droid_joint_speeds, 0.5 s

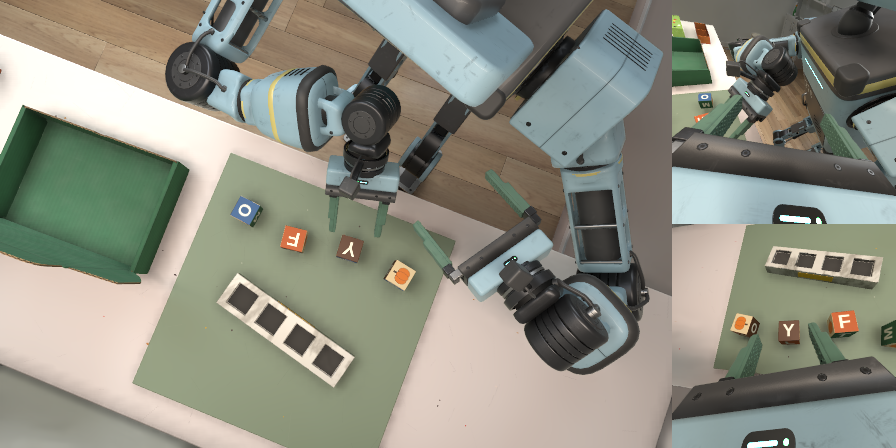R joints 99 2 -76 123 -146 100 70, 406 120 963, 59 39 -71, 55 -83 0, 66. L joints 65 52 4 126 -39 88 -27, 312 213 1139, -25 -92 -31, -97 24 6, 110. Torso joints 379. Base. Camera 496 155 1839, -8 -7 -99, -65 76 0

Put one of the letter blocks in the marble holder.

[0.12, -0.08, -0.30, -0.16, -0.06, -0.03, 0.41, 0.40, 0.01, 0.00, 0.00, 0.00, 0.01, 0.00, 0.00, 0.00, -0.002, 0.000, 0.000, 0.000]
